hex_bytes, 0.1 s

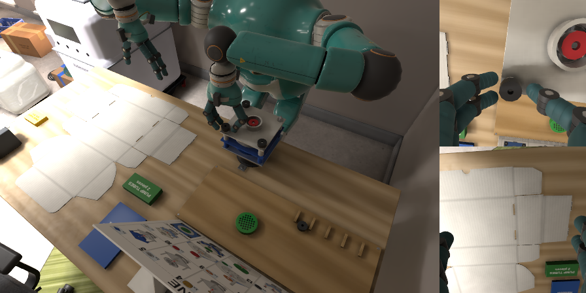R -262 449 709, 0 100 0, 83 0 -56, 126, tips 0 -75 146, 12 74 147, -12 74 147. L -17 516 507, 0 100 0, 88 0 -47, 30, tips 0 24 145, 12 -24 147, -12 -23 146. Base. Camera 1406, -5 77 64, 100 7 0

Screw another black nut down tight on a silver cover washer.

8008008008008008000008008008008008008008008008008078007FF7FE800559C2A800800800800800800800800800800800800
